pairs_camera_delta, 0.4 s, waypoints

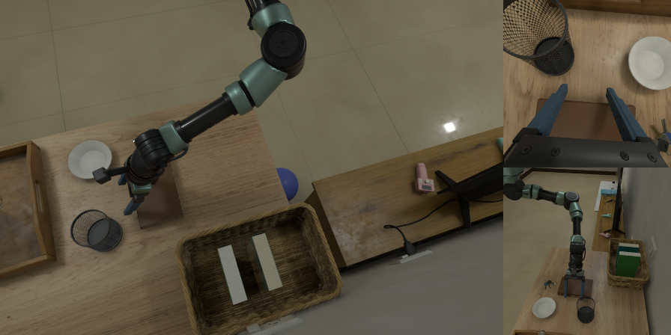R -310 71 787, -52 44 74, -30 -90 32, 68. Camera 817, 8 -36 -93

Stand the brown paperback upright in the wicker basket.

position x=+30 y=-1 z=+18 rotation rx=-0.1 ry=+0.1 rz=+0.0
